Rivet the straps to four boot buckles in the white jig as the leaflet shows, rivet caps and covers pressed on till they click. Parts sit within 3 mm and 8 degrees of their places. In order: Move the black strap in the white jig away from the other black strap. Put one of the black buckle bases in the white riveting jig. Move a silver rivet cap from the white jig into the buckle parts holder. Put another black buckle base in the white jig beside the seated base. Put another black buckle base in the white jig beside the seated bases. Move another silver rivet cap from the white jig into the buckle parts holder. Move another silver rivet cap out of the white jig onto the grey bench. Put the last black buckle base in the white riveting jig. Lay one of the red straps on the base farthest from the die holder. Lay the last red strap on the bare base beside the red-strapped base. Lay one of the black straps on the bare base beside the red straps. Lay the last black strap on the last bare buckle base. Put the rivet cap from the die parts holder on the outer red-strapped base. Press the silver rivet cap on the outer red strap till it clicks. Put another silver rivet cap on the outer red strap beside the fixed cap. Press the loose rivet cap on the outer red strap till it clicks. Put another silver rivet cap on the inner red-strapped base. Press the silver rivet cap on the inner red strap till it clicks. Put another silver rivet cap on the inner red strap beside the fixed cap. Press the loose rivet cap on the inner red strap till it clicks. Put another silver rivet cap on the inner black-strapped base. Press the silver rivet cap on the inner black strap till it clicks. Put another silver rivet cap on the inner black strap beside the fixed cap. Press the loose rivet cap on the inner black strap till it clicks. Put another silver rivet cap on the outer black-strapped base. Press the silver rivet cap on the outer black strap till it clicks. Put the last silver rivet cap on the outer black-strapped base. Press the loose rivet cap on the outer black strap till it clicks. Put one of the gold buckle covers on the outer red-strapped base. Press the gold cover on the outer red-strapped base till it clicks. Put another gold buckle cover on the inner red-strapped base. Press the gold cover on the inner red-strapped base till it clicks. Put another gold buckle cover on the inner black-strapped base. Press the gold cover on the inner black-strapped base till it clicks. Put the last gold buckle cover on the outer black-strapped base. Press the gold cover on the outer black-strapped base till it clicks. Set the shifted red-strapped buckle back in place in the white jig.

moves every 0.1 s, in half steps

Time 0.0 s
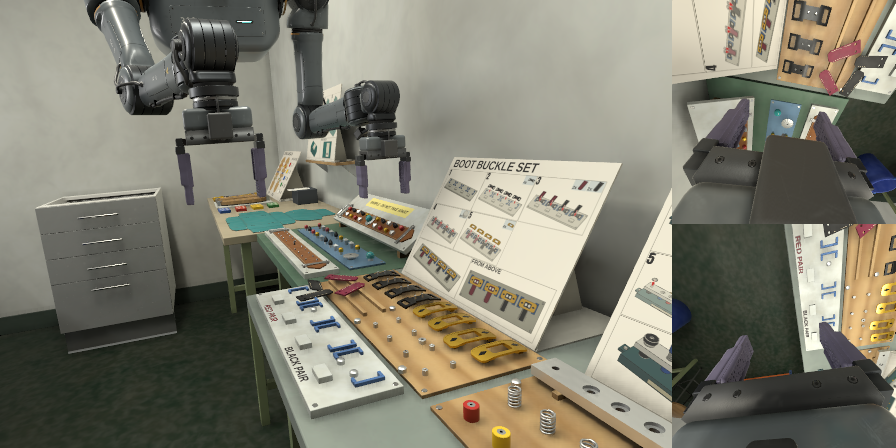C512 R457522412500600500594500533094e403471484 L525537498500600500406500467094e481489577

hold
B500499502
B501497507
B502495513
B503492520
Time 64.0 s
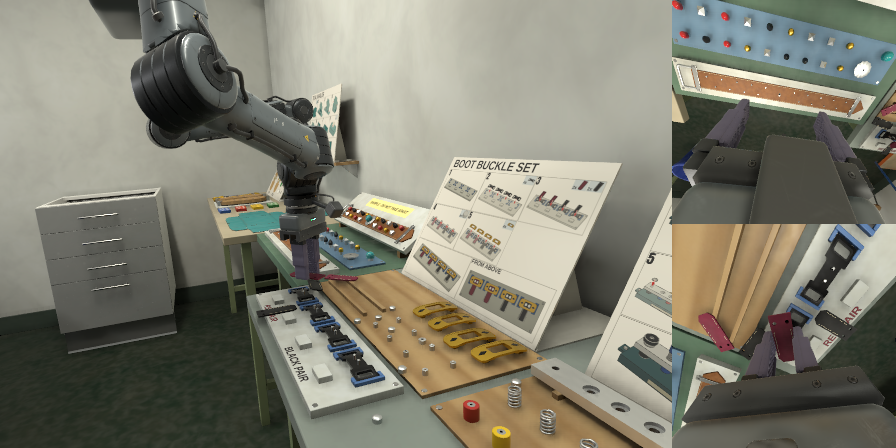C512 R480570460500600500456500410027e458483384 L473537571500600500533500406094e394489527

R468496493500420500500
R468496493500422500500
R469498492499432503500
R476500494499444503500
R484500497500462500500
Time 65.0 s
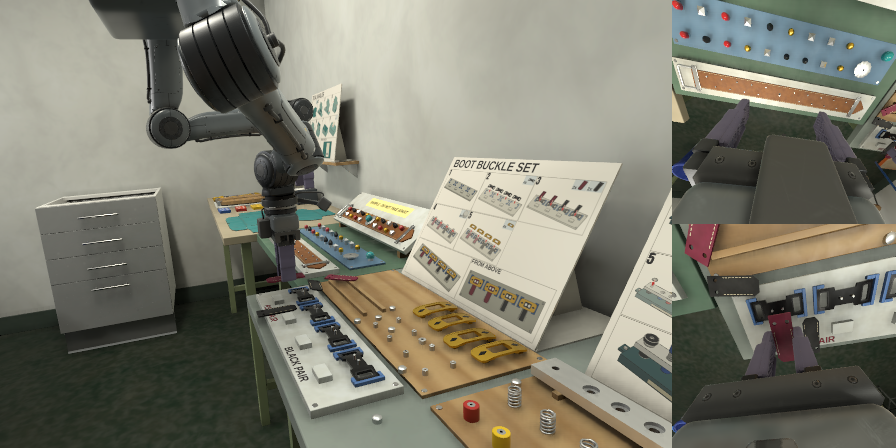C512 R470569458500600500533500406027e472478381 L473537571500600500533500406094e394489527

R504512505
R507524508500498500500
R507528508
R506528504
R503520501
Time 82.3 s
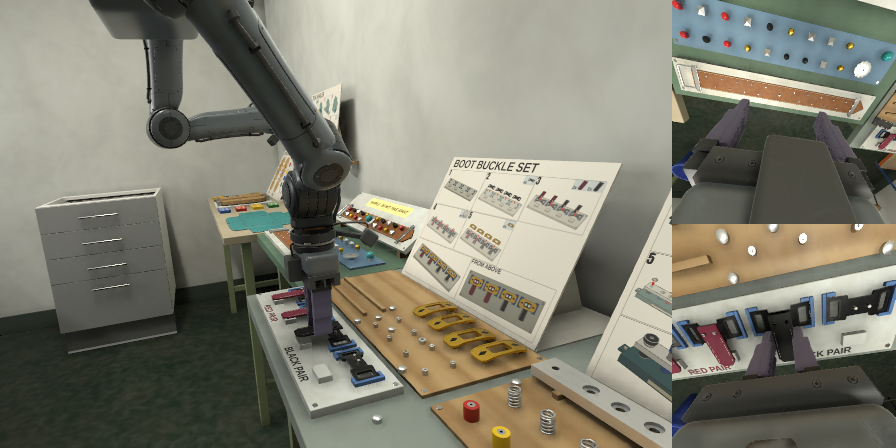C512 R489576411499600500533500406027e468458354 L473537571500600500533500406094e394489527

R500512500
R500516500e489512506
R500510500e491508503
hold
R500502500
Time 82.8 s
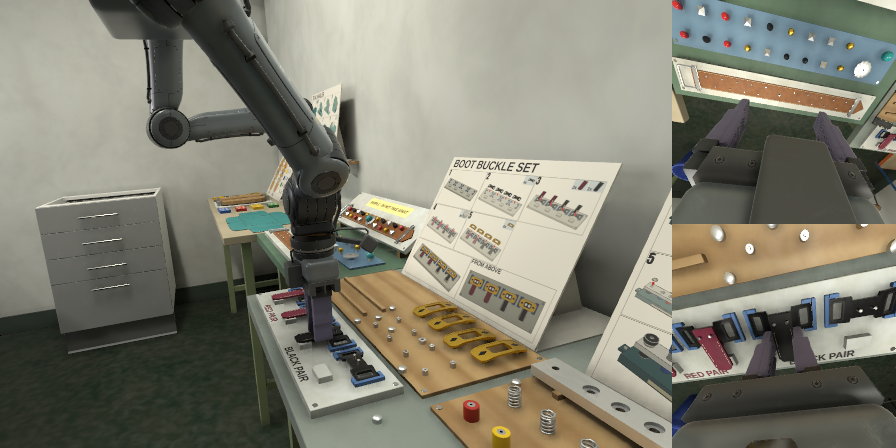C512 R489579411500600500533500406027e467460355 L473537571500600500533500406094e394489527

hold
R500502500500500500510
R500502500500500500506
hold
hold
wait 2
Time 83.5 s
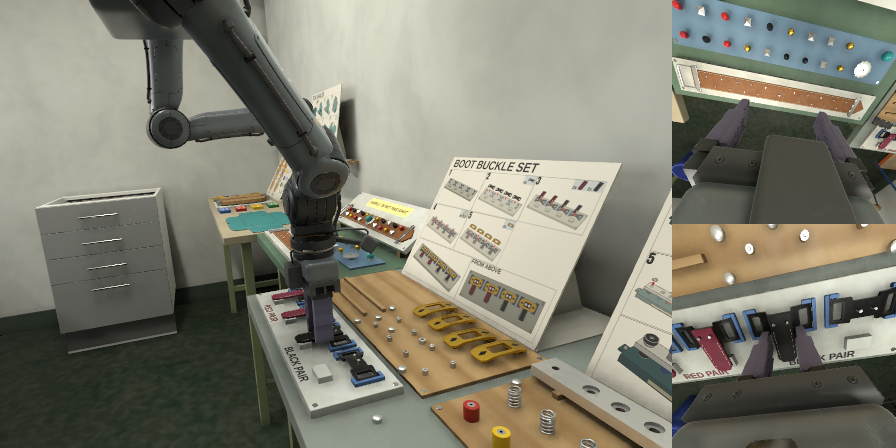C512 R489579411500600500533500406033e467460355 L473537571500600500533500406094e394489527

hold
hold
R500494500
R499486504500500500540
R499480522498502501540
R497478544497504503540
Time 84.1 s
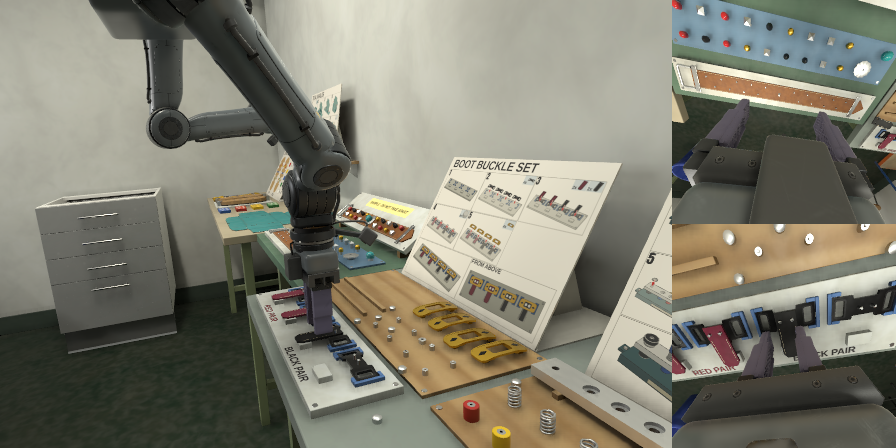C512 R488576414499600499532500405033e467460355 L473537571500600500533500406094e394489527

R494480570496506508540
R491484586497506510540
R494486594496506508539
R494488594495506508500
R491492593495506510500
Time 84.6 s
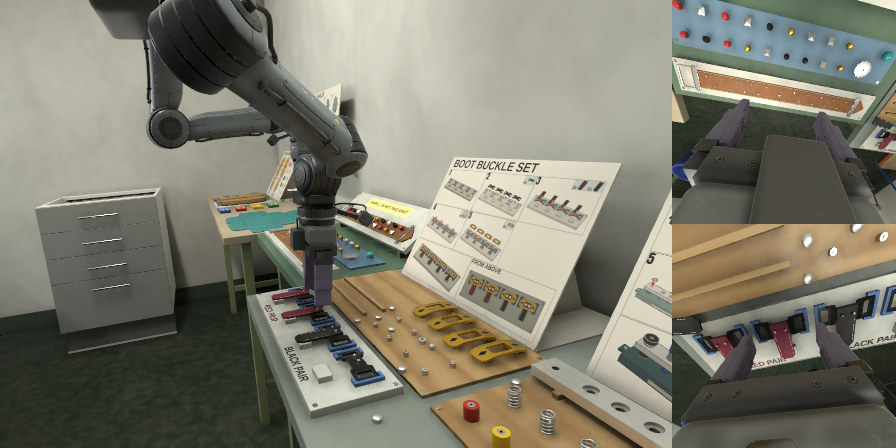C512 R486571439491600496526499404085e469473371 L473537571500600500533500406094e394489527

R492496594495508510500
R493502592495508508500
R491506593496506508500
R491508593497506510500e504528600
R492510590497506510500
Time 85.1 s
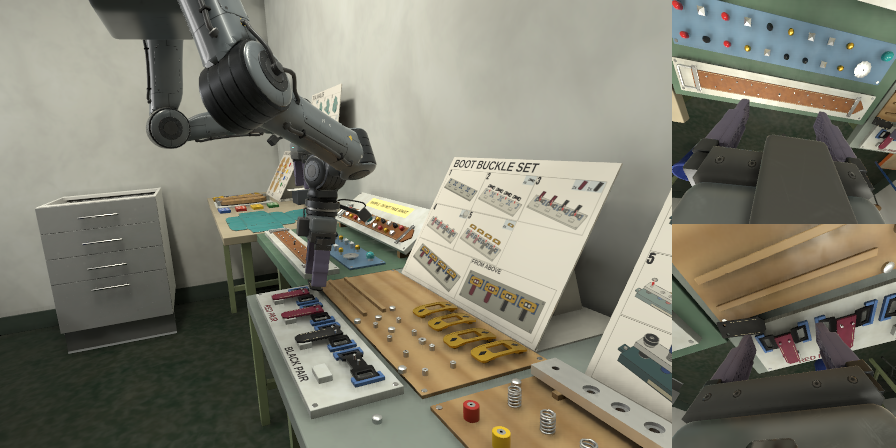C512 R484573465482598493520497402085e472484398 L473537571500600500533500406094e394489527

R491512582496506508500
R495514568498506505500
R497512546499504504500
R498510524499502503500
R499506509
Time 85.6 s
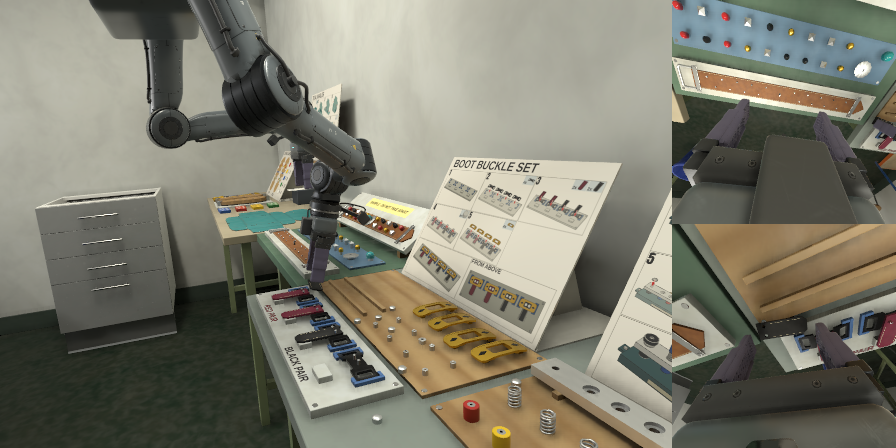C512 R483576478477597492516496401085e474485416 L473537571500600500533500406094e394489527

hold
hold
R502518499
R502532499499502498500
R500524500
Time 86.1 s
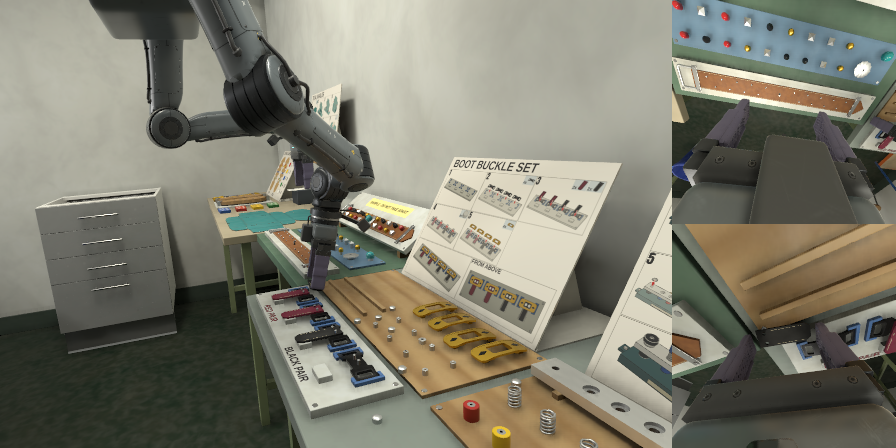C512 R483580478478597492515495401085e475485416 L473537571500600500533500406094e394489527

R500512500502500499500
hold
R502502499
hold
R498500501500500500480
hold
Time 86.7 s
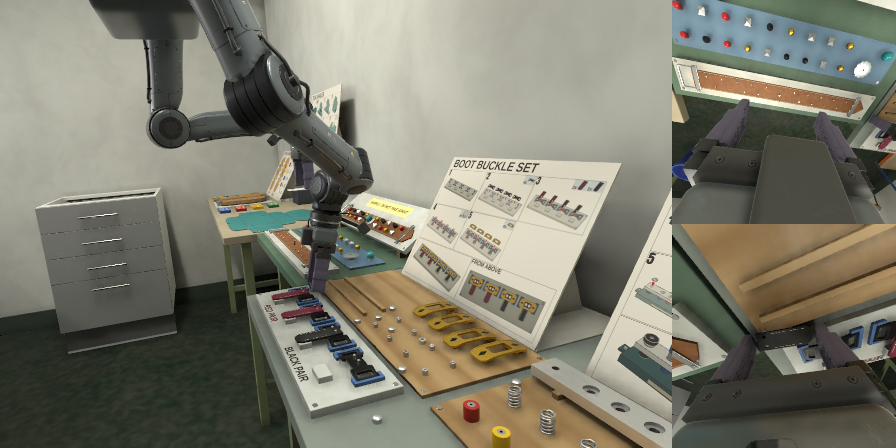C512 R483581478478597492516496401085e475485416 L473537571500600500533500406094e394489527

hold
hold
hold
hold
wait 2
R500494500
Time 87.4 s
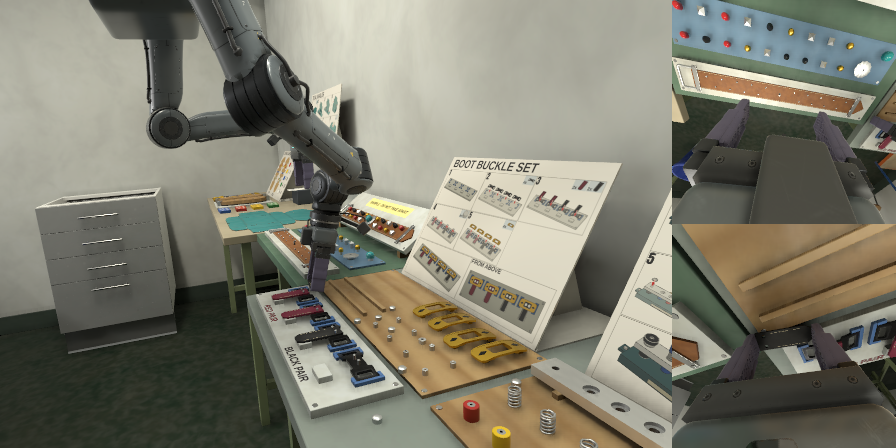C512 R483581478478597492516496401074e475485416 L473537571500600500533500406094e394489527

R501486496500502500500
R505480473499512498500
R507478444501526496500
R509478412502540493500e461500397
R512478392502550493500e450490380
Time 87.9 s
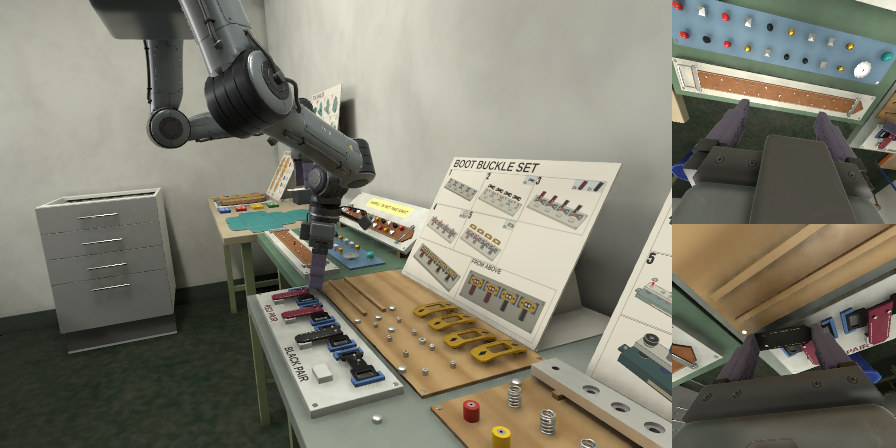C512 R484576467481598497497496400074e470486402 L473537571500600500533500406094e395489527

R515480382499556492500e449478378
R517484381498556490500e451468382
R515490382498556490500
R515494382497556491500
R515496382497556491500
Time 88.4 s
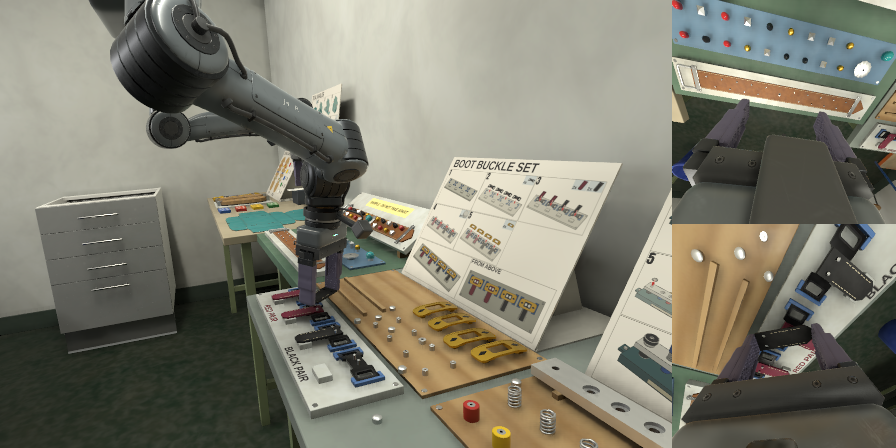C512 R488572437489599504450498413074e457476370 L473537571500600500533500406094e395489527

R515500384497554492500
R515504384495554493500e459452440
R514508386493554492500
R510510399494548494500
R510510416494540496500
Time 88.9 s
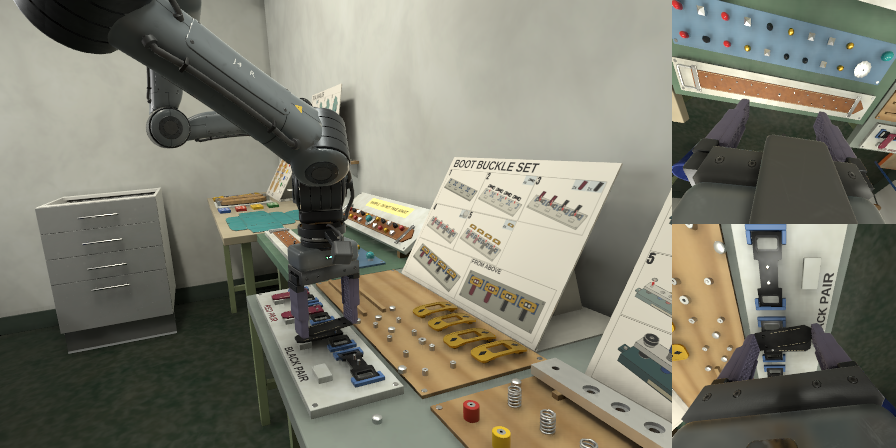C512 R492573405498600503413499450074e447463354 L473537571500600500533500406094e395489527

R509510443495526498500
R506510468497514497500
R502506487497508499500
R499502496
hold
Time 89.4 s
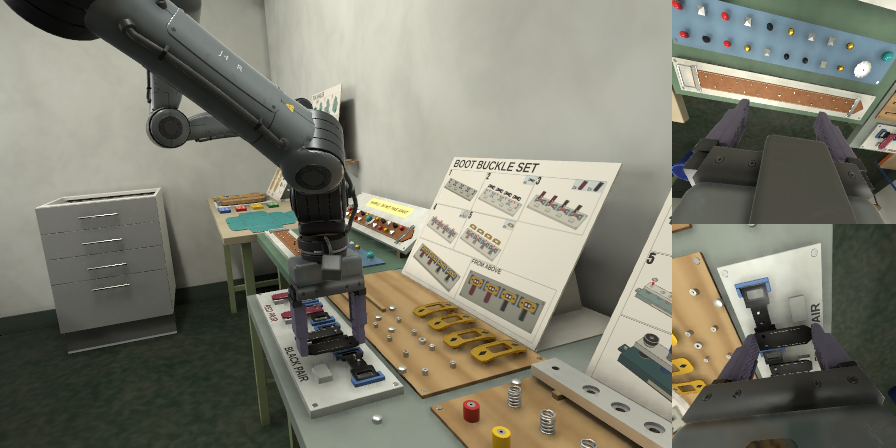C512 R494575394500600500405500468074e445461353 L473537571500600500533500406094e394489527

hold
R506502481
R512504464
R512504464
R507504478499500498500
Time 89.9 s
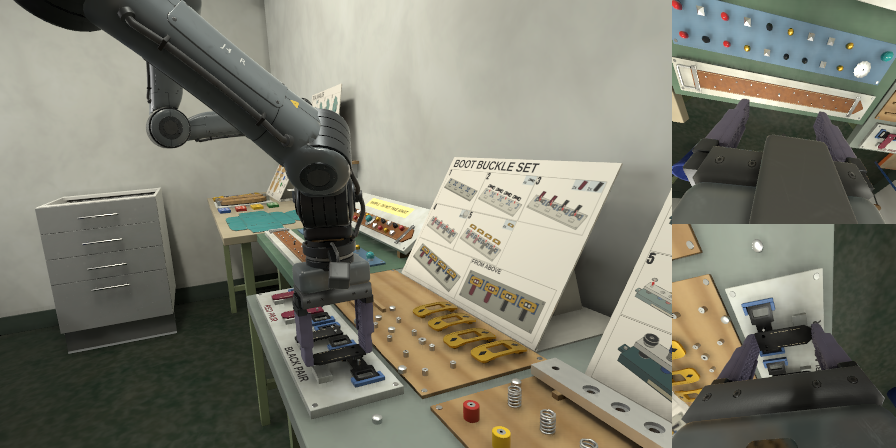C512 R496576388500600500405500467074e446460351 L473537571500600500533500406094e394489527

R503506490
R501506497
R500512500
R500516500
R498512501
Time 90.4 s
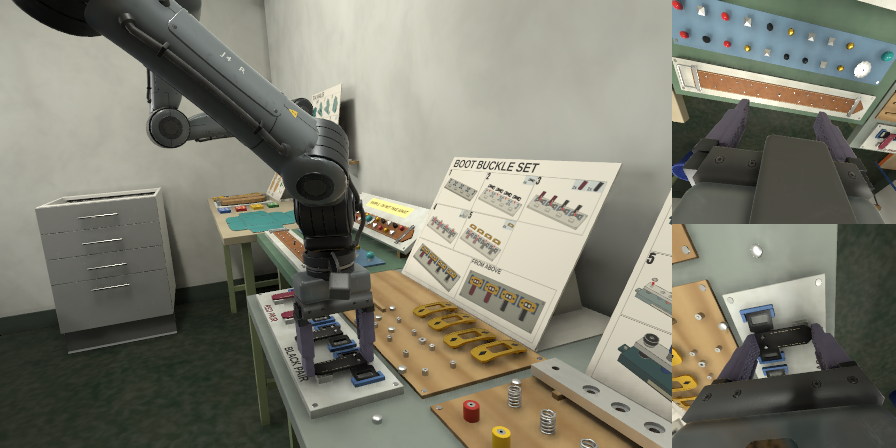C512 R496579387501600499405501467074e447461352 L473537571500600500533500406094e394489527

R501502502
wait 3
R500502500500500500510
R500502500500500500506
hold
hold
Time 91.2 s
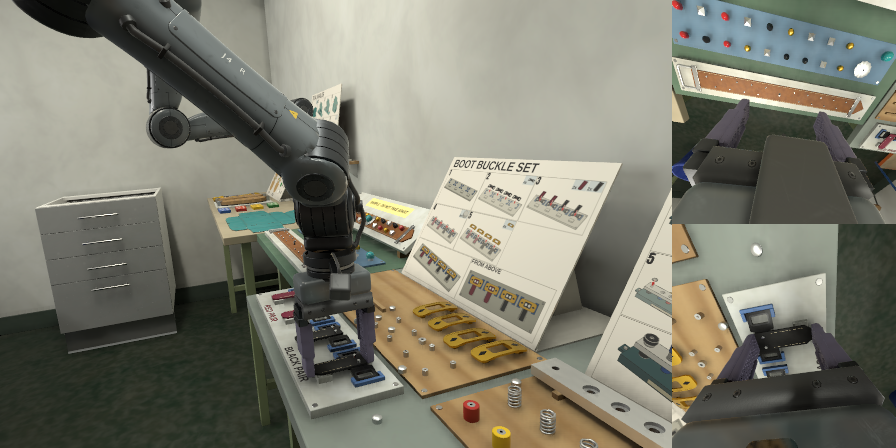C512 R496579387501600499405501467081e447461352 L473537571500600500533500406094e394489527

hold
hold
hold
hold
R500492500
R504486499500500500460
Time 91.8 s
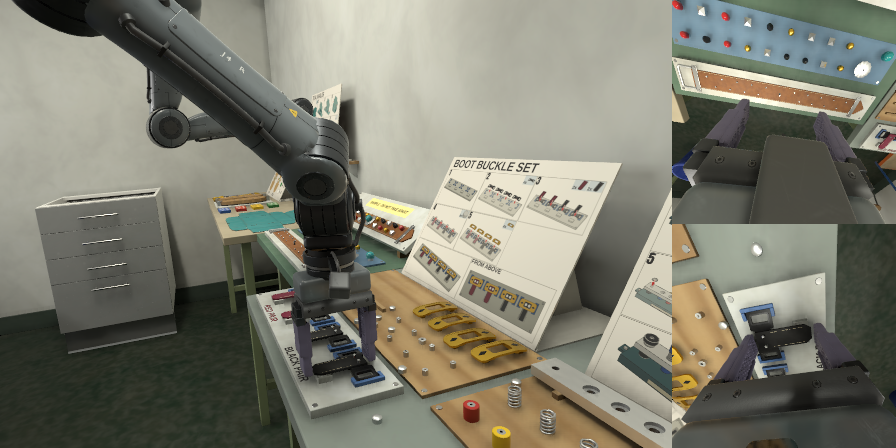C512 R496578387501600499405501467080e447461352 L473537571500600500533500406094e394489527

R521480494500500500460
R542478491501500502460
R568478488
R584480485
R591484482500500500460
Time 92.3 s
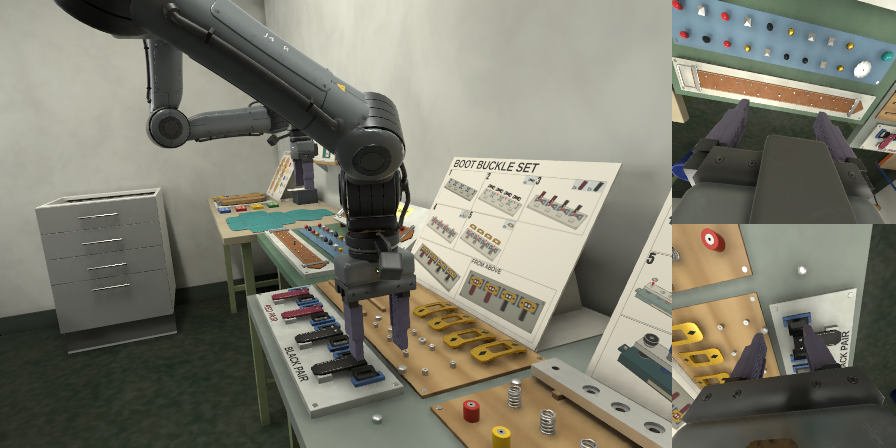C512 R512572384500600500405500467045e455461353 L473537571500600500533500406094e394489527

R591490482500500500469e554520527
R590496484
R590500484
R591504482
R589508483500500500500
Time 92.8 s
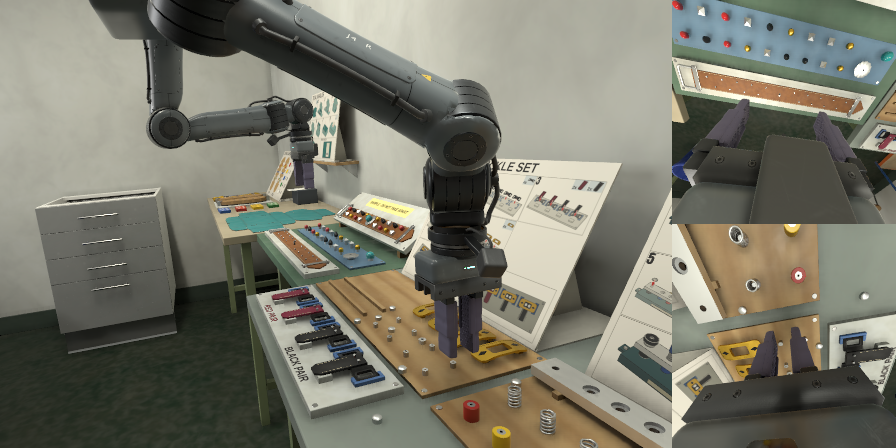C512 R538572379500600500405500467022e472466362 L473537571500600500533500406094e394489527

R578510487
R564512490
R543514491
R525512493
hold
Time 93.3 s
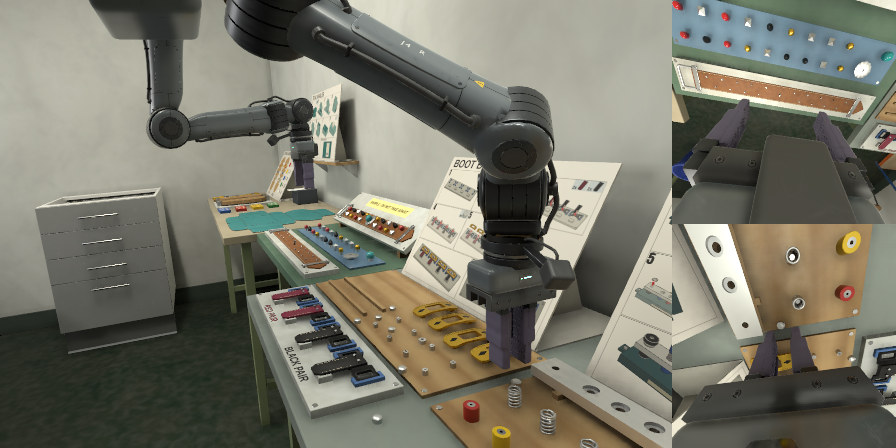C512 R551575377500600500405500467022e487466373 L473537571500600500533500406094e394489527

R502502499500500500500
hold
hold
R503518501
R503534503
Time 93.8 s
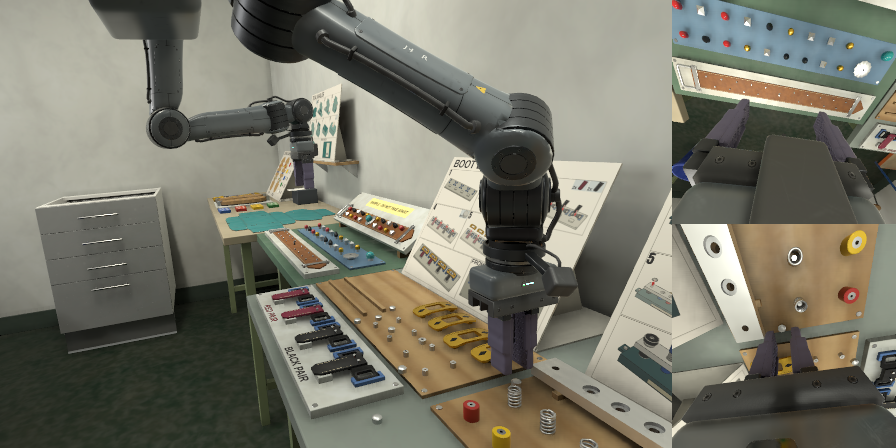C512 R551578377500600500405500467022e488466375 L473537571500600500533500406094e394489527

R504528505
R503514501
R501508497
R497508499
R498506501
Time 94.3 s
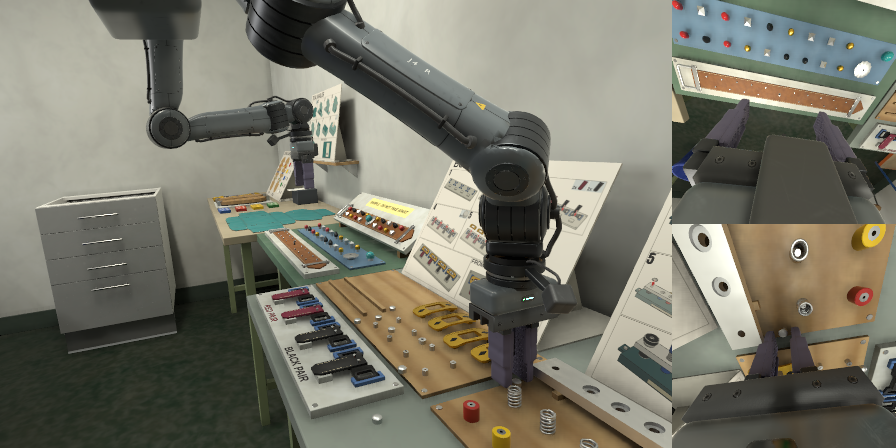C512 R552582377500600500405500467022e491467379 L473537571500600500533500406094e394489527

hold
hold
R500500500500500500478
hold
hold
hold
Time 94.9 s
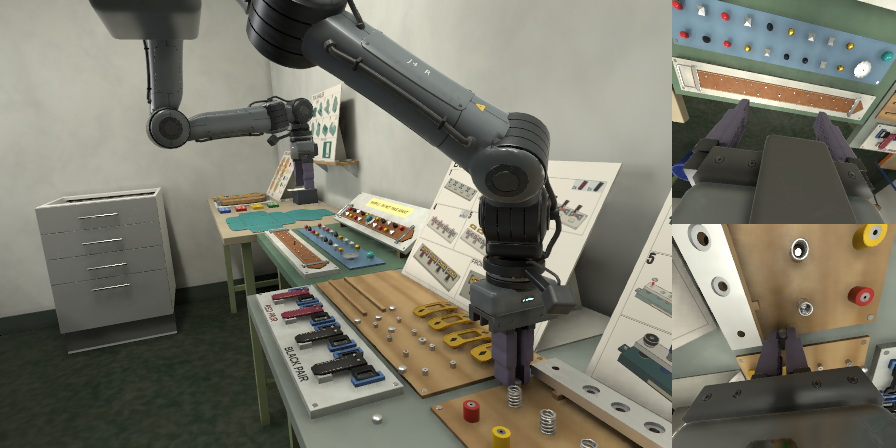C512 R552582377500600500406500467011e492467380 L473537571500600500533500406094e394489527

hold
hold
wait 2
R500480500
R499460503
R484462514
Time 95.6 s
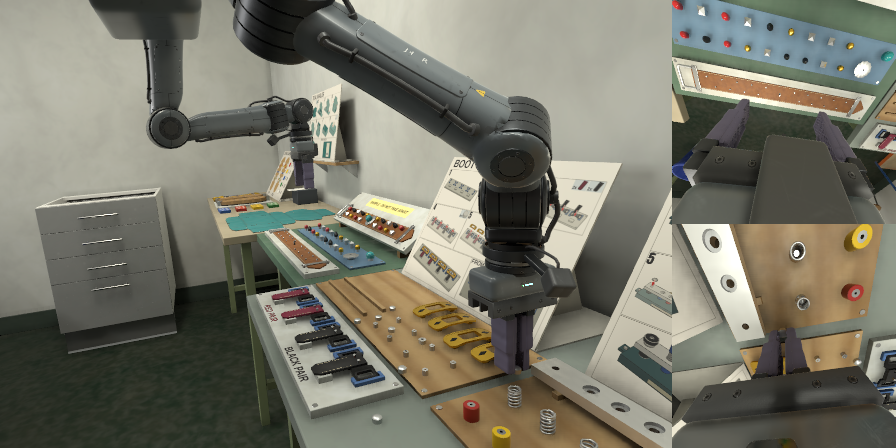C512 R551577378500600500405500467011e489466375 L473537571500600500533500406094e394489527

R466476536
R447484560
R435482574
R429482581e440518486
R429484581
